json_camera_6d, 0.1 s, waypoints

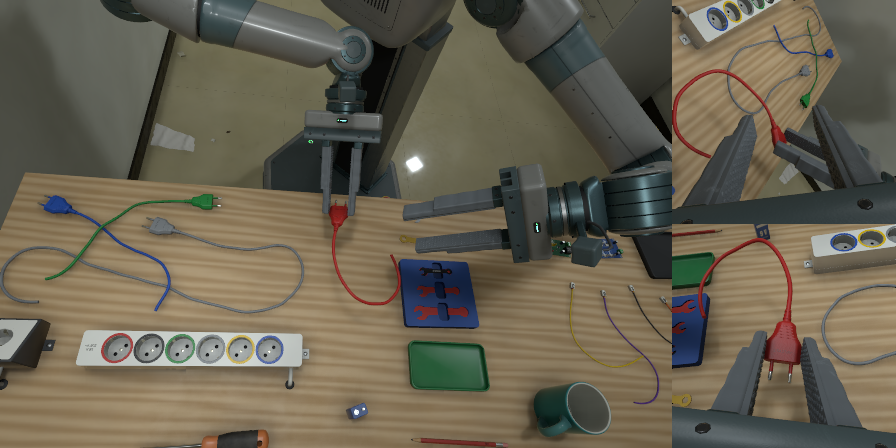R 5 -31 703, -6 96 26, -99 -9 12, 34. L 119 8 563, -89 13 43, -38 -72 -58, 56. Camera 729, 16 -46 -87
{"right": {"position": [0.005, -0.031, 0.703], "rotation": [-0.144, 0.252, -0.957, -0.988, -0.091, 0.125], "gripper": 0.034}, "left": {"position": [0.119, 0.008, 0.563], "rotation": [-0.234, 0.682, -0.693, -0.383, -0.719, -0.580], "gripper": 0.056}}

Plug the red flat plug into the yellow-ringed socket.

{"right": {"position": [0.007, -0.027, 0.672], "rotation": [-0.058, 0.207, -0.977, -0.988, 0.127, 0.086], "gripper": 0.024}, "left": {"position": [0.101, 0.007, 0.574], "rotation": [-0.279, 0.717, -0.639, -0.340, -0.696, -0.632], "gripper": 0.051}}
